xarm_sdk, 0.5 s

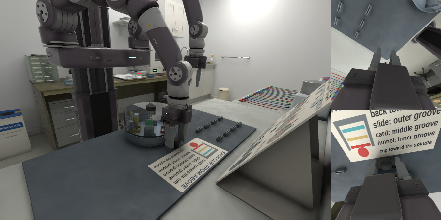R 517 -21 854, 0 0 -100, -1 -100 0, 50. L 393 234 997, 0 -1 -100, -89 -46 1, 28. Base. Camera 815 -388 1129, -65 68 -34, 71 70 3
right.set_servo_cartesian([516.6, -21.4, 853.6, -179.9, 0.0, -0.3])
right.set_gripper_position(456)
left.set_servo_cartesian([393.5, 233.8, 997.1, 179.7, -0.3, -62.8])
left.set_gripper_position(254)
base.move(0.0, 0.0, 0.0)

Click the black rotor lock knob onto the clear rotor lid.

right.set_servo_cartesian([516.7, -21.8, 857.6, -179.9, 0.0, -0.3])
right.set_gripper_position(230)
base.move(-0.1, 0.2, 0.0)
